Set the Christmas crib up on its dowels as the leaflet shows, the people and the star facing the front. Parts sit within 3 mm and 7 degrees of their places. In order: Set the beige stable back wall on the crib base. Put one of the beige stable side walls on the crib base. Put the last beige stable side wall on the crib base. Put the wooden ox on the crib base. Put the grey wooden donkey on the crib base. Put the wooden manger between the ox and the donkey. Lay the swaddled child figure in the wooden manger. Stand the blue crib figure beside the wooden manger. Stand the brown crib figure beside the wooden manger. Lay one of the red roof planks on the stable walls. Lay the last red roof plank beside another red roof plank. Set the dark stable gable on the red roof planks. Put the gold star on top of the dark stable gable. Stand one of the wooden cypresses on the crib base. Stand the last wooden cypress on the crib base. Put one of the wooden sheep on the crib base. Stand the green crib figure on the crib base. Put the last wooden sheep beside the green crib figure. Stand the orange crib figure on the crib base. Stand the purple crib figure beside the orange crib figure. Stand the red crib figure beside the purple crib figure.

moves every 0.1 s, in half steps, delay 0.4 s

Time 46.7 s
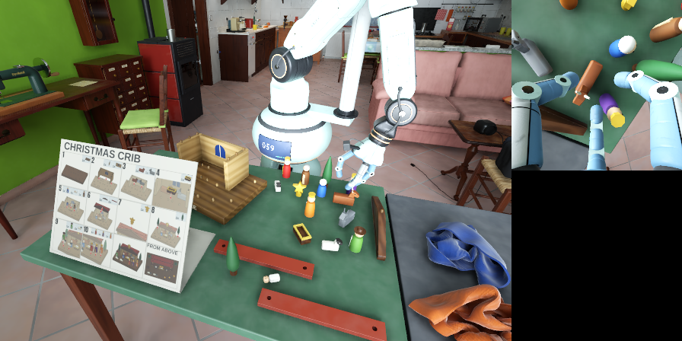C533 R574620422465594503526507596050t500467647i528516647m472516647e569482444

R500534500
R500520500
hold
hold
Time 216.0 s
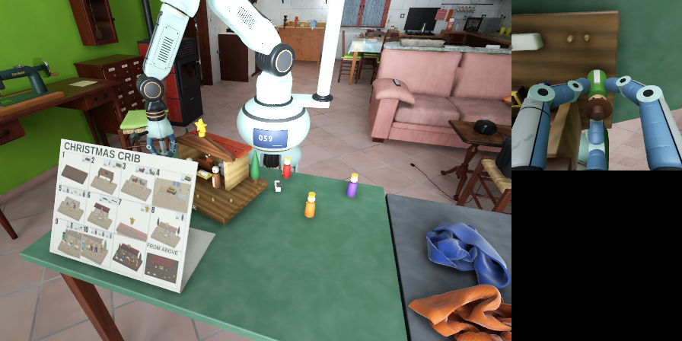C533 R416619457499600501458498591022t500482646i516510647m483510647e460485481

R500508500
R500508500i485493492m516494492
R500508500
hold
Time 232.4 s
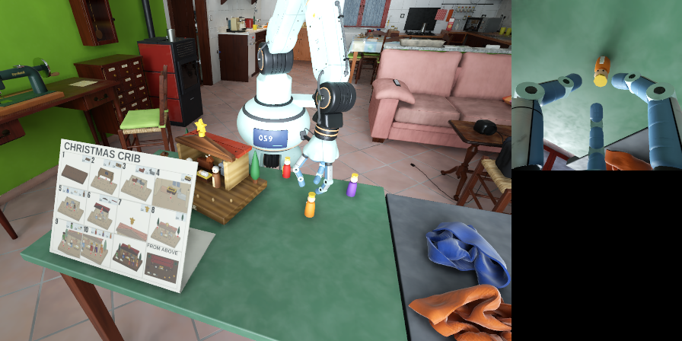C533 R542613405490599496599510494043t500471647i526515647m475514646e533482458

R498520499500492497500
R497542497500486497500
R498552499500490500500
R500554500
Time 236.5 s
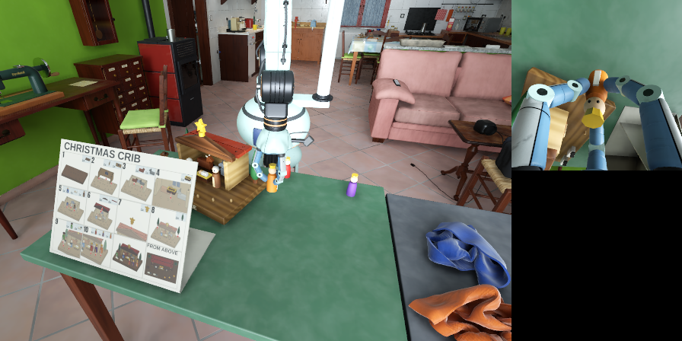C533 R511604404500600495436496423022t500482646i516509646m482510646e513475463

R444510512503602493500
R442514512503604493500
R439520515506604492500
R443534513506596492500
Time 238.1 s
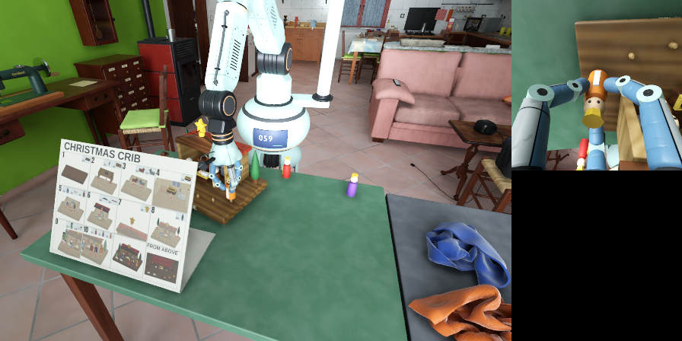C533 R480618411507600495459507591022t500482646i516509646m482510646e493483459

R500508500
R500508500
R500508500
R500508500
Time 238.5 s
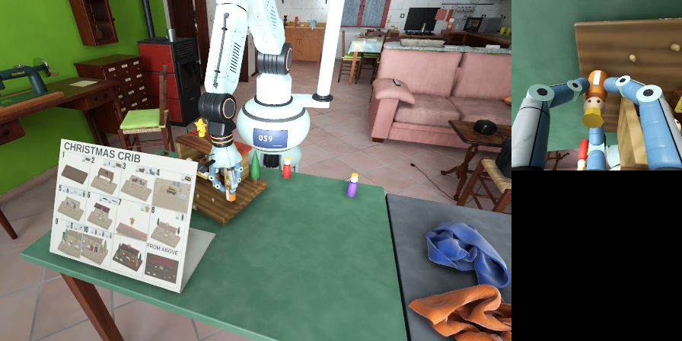C533 R480619411507600497459506591022t500482646i516509646m482510646e493485458

R500508500
hold
hold
hold
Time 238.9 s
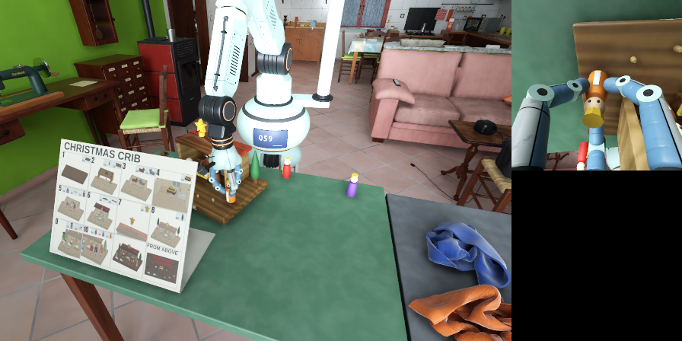C533 R480621410507600496459506591022t500482646i516509646m482510646e493486457

Rt500505498i493497497m507496497
Rt500499500i499500500m501500500
Rt500498500i502501500m498501500
Rt500496500i503502500m497502500
Rt500493500i507504500m494504500
Rt500493500i507504500
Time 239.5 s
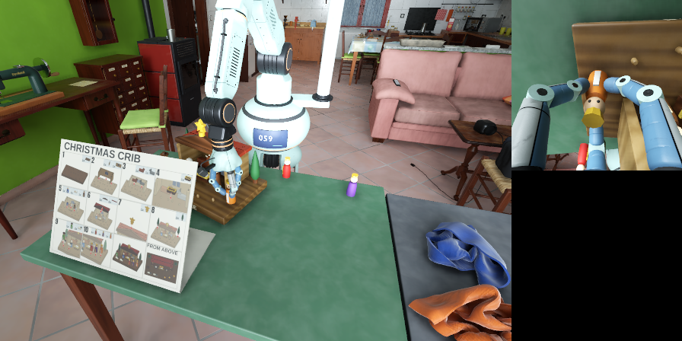C533 R480622410507600496459506591023t500481646i516510646m482510646e493487456

Rm497502500
Ri502501500
hold
hold
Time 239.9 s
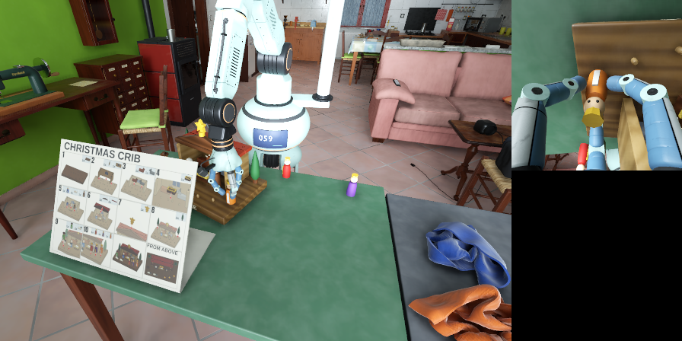C533 R480622410507600496459506591034t500475646i521512647m477513646e493487456

R500478500t500499500i501500500
R500452500500498500500
R503426500500492500500
R507412501500480500500
R525402504496458502500
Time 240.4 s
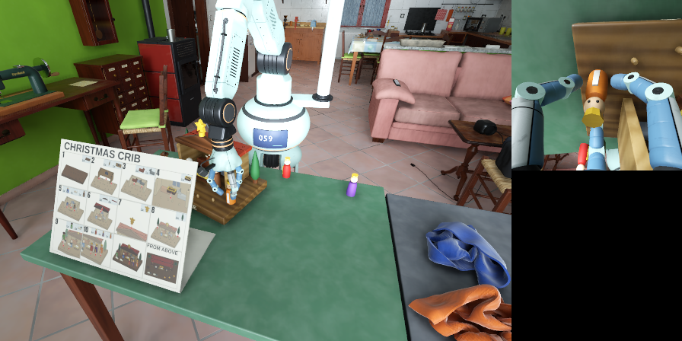C533 R480622411507600497459506591040t500472646i524514647m475514646e493487456

R549404509495436503500
R576414514495416506500
R596428518494402508500
R603452519494398508500
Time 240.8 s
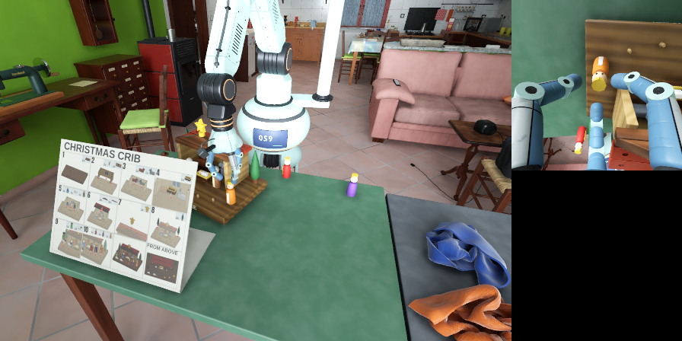C533 R481605411507600496449507586041t500471646i525514647m475514646e496478464

R603470519495396506500
R600488519497398507500
R599502518497398507500
R597516516497396507500
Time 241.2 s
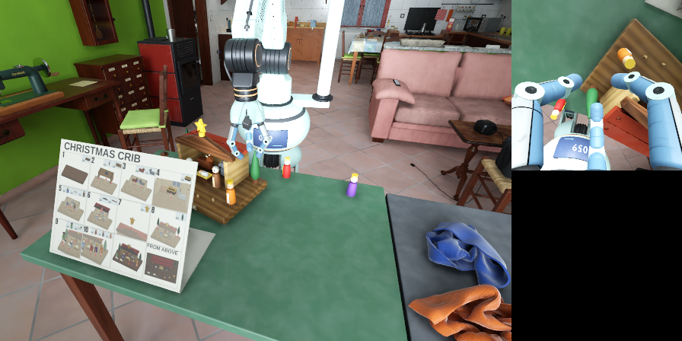C533 R498588414504600495407506537041t500471646i525514647m475514646e507466477

R594524517498396509500
R593530518499398507500
R592532520499398507500
R592532520501398508500
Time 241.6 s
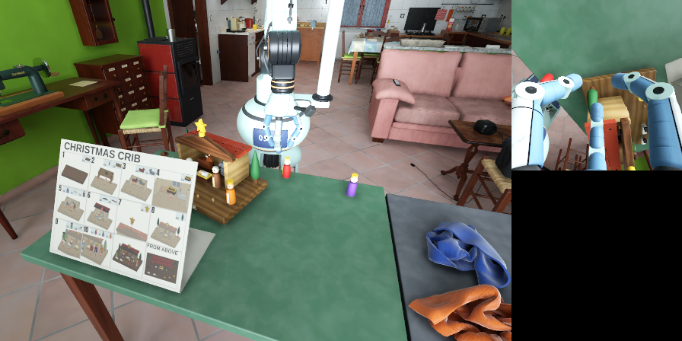C533 R520586418501600494408499462041t500471646i525514647m475514646e516462483

R593532521500396510500
R599532523501396508500
R605530525502396510500
R608534525502400510500
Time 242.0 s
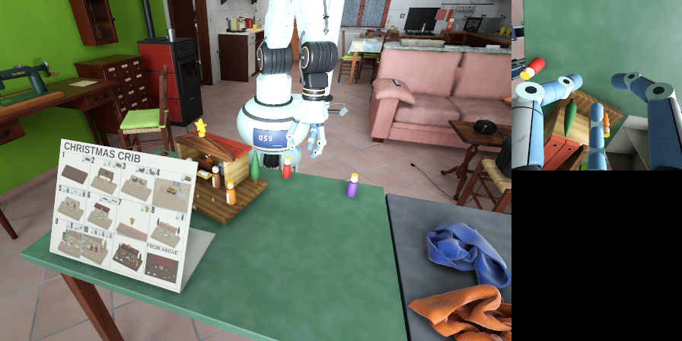C533 R540592422499600493460493408041t500471646i525514647m475514646e524463481

R611540525502406510500
R599546523504420508500
R579552520503438505500
R547552512502460501500
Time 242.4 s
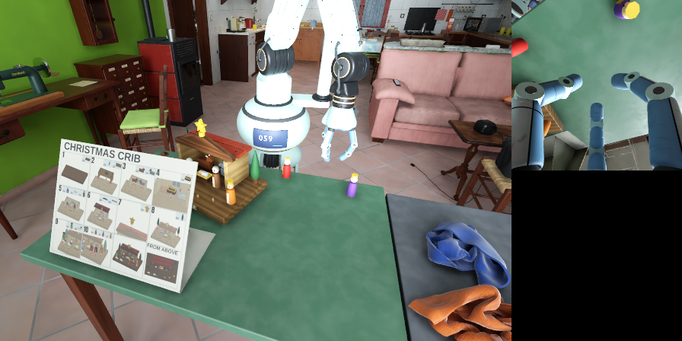C533 R565600428496600492545495411041t500471646i525514647m475514646e539468477

R521548506502478501500
R504528501500490500500
R500510500
hold
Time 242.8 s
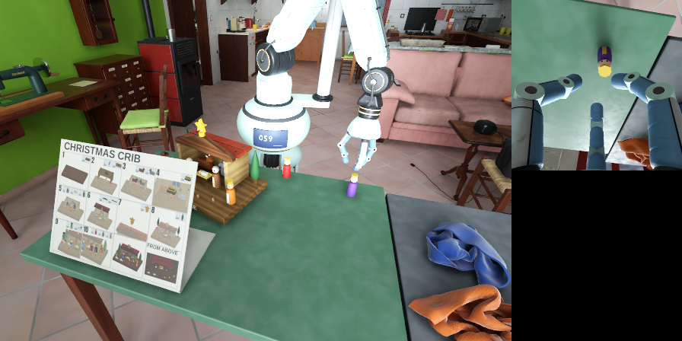C533 R581609432494599491580500440041t500471646i525514647m475514646e550475474

hold
R498520499500506500500
R500540497500510500500
R501554498500508500500
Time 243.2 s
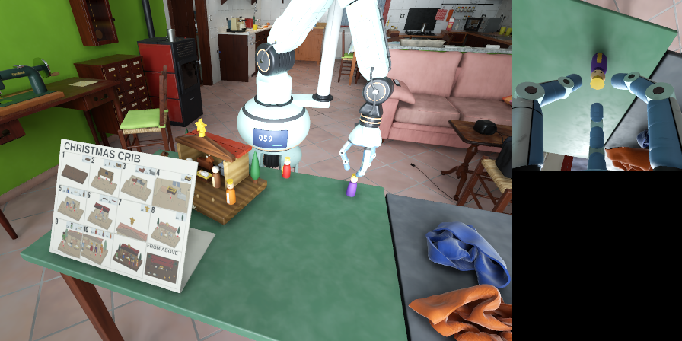C533 R583614432494599491584500446041t500471646i525514647m475514646e554479471

R500554500
R499546502
R500536500
R500520500
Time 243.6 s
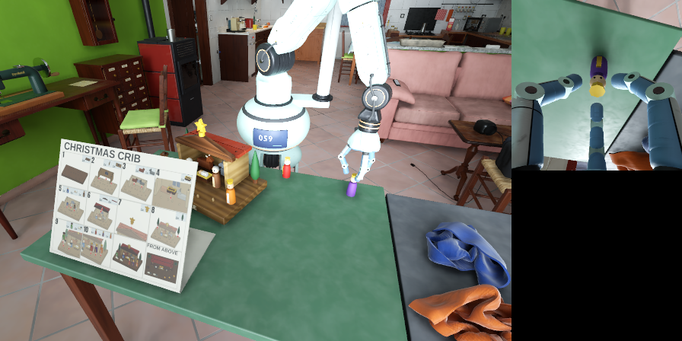C533 R583620432494599492581500442041t500471646i525514647m475514646e556482469

hold
hold
Rt500504500i495498500m504498500
hold
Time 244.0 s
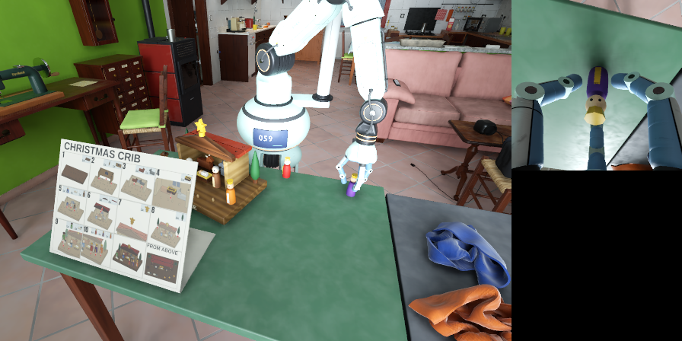C533 R582630432494599492581500441041t500471646i525514647m475514646e559489464

Rt500504500i495497500m504498500
Rt500504500i495497500m504498500
Rt500504500i495497500m504498500
Rt500504500i495497499m504498500
Rt500504500i495497499m504497500
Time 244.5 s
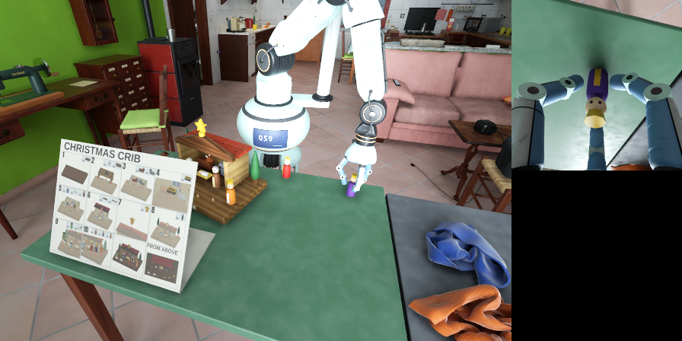C533 R582630432494599491581500441035t500474646i522513647m478513646e560489464

Rt500501500i498499499m501499499
Rt500504498i494496497m506496497
Rt500508496i489493494m511494494
Rt500510495i486492493m514492493
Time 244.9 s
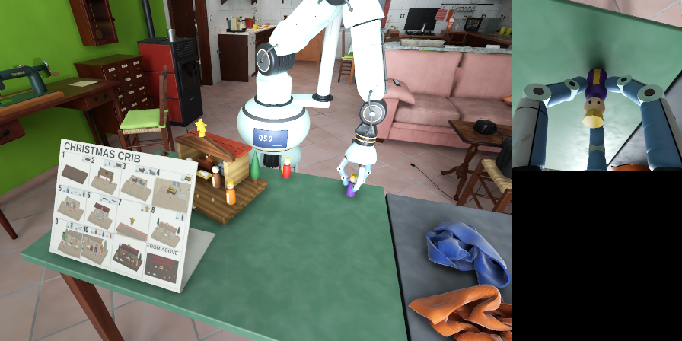C533 R582630432494599491581500441026t500479646i517510647m482511647e560489464

hold
hold
R500480500500502500500i488493494
R496458499498508499500m512493494
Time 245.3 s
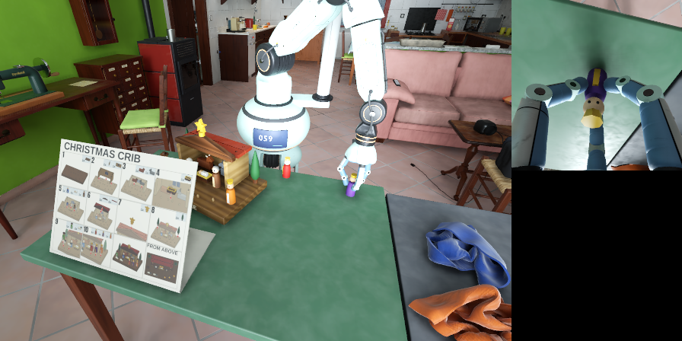C533 R582630432494599491581500441023t500480646i516509646m483510646e560489464

R481436495500520497500
R459428490501536496500
R430426485499556494500
R402430478499572492500
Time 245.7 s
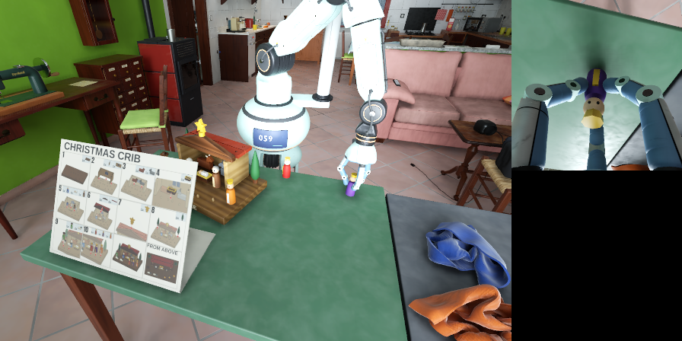C533 R582628432494599492581500441022t500480646i515509646m483510646e559488464

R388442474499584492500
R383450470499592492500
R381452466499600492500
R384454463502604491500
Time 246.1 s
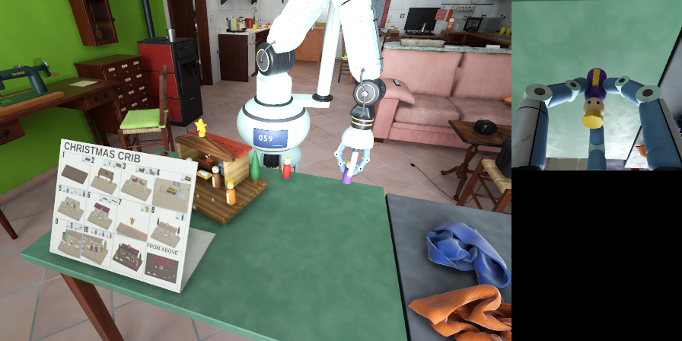C533 R574613430495600492562497422022t500480646i515509646m483510646e548477470

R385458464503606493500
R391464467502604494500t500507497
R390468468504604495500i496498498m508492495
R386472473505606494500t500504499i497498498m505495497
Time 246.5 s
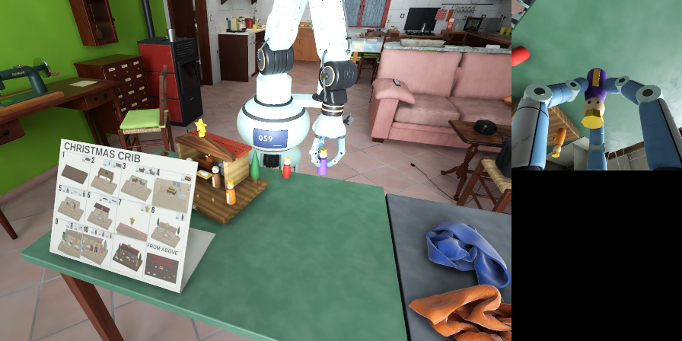C533 R549601424499600494499494400022t500480646i515509646m483510646e531468474

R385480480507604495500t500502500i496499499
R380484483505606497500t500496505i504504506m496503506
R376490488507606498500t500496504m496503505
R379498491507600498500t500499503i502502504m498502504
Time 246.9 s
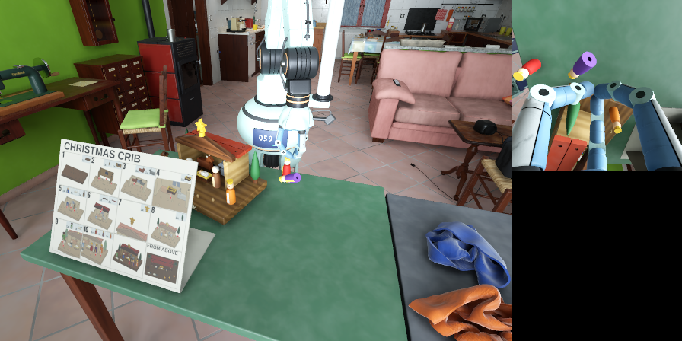C533 R524593416502600497427499431002t500489642i505502641m492505642e519466476

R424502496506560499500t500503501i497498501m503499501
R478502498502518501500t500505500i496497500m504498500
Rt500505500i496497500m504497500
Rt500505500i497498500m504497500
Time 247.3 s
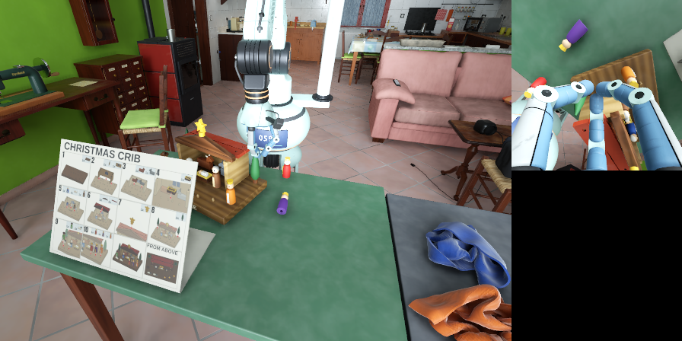C533 R499589413505600499400505503008t500486646i508505646m489506646e508467475

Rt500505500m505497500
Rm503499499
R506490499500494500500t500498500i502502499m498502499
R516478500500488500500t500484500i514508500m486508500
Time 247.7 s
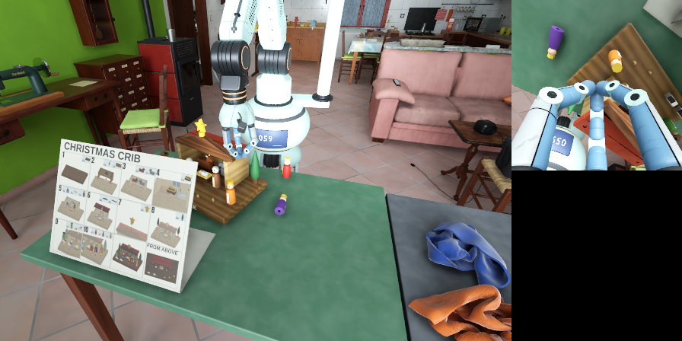C533 R489590412506600500405505530002t500490647i506503647m492505647e503469473

R534484502497474500500t500474499i524513499m478513499
R554504503496458502500t500476499i523513499m478512499
R567530505495436503500
R570550505493418505500
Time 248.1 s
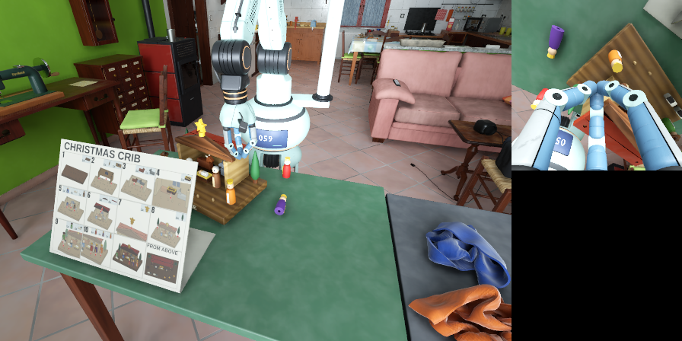C533 R490588412505600500404505527003t500490648i507504648m492505647e504468475

R566562507492410507500t500498500
R560568512492406507500m499501500
R556570517493404505500
R553574520495406506500
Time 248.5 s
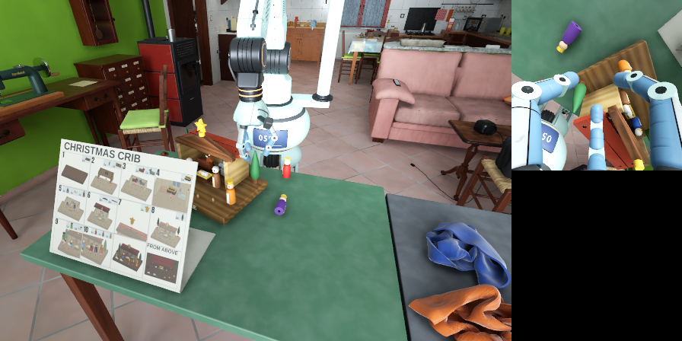C533 R500590413504600499400504497052t500465647i529517647m471517647e508467475

R546576519495416509500
R537576517497428507500
R524568512498448506500
R509556508499470502500
